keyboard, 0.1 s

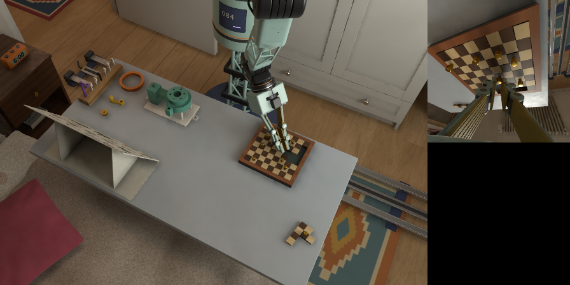R 244 1297 871, 33 80 -50, 84 0 54, 11. Camera 1350, -1 83 56, 100 1 0

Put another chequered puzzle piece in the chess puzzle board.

> z16
